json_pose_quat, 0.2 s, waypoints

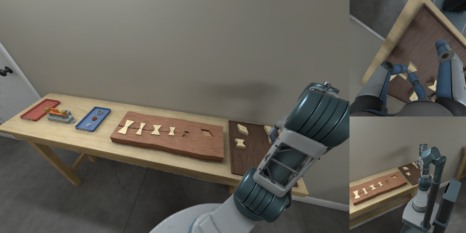R 277 -464 84, 1 0 -100, 63 77 0, 7, tips 0 -13 156, 98 0 156, 0 12 157, -99 0 155. Base. Camera 19 136 648, 70 -23 -67, -31 -95 0
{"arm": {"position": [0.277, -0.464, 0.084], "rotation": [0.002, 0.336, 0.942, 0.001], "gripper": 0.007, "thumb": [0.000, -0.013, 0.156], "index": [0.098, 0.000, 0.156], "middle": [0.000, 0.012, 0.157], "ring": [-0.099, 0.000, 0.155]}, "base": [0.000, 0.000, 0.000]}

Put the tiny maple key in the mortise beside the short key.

{"arm": {"position": [0.304, -0.416, 0.085], "rotation": [0.001, 0.335, 0.942, -0.002], "gripper": 0.000, "thumb": [0.000, 0.004, 0.146], "middle": [0.000, -0.015, 0.139], "ring": [-0.097, 0.000, 0.156]}, "base": [0.000, 0.000, 0.001]}
